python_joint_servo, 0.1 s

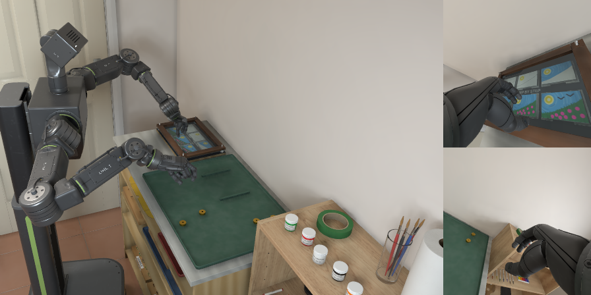R joints 127 102 -111 133 55 -57 45, 462 -389 1158, 42 -4 -91, 91 -8 42, 29, tips 13 19 105, 20 60 105, 5 60 105, -8 34 55, -18 32 50. L joints 99 48 -125 105 54 -79 120, 527 305 928, -3 2 -100, -59 -81 0, 34, tips 13 -16 104, 20 -63 105, 5 -63 105, -8 -34 55, -18 -33 50. Torso joints 768. Base. Camera 305 -1552 2000, 19 83 -52, 98 -19 6
right.servo_j([2.213, 1.778, -1.945, 2.319, 0.955, -0.998, 0.780])
right.gripper.move(0.029)
right.move_thumb(0.013, 0.019, 0.105)
right.move_index(0.020, 0.060, 0.105)
right.move_middle(0.005, 0.060, 0.105)
right.move_ring(-0.008, 0.034, 0.055)
right.move_little(-0.018, 0.032, 0.050)
left.servo_j([1.724, 0.844, -2.175, 1.825, 0.941, -1.375, 2.101])
left.gripper.move(0.034)
left.move_thumb(0.013, -0.016, 0.104)
left.move_index(0.020, -0.063, 0.105)
left.move_middle(0.005, -0.063, 0.105)
left.move_ring(-0.008, -0.034, 0.055)
left.move_little(-0.018, -0.033, 0.050)
torso.move(0.768)
base.move(0.000, 0.000, 0.000)

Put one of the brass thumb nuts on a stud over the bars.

right.servo_j([2.215, 1.777, -1.941, 2.318, 0.960, -1.001, 0.778])
right.move_ring(-0.008, 0.035, 0.054)
right.move_little(-0.018, 0.032, 0.049)
left.servo_j([1.748, 0.664, -2.197, 1.875, 0.921, -1.307, 2.075])
left.move_little(-0.018, -0.033, 0.049)
torso.move(0.767)
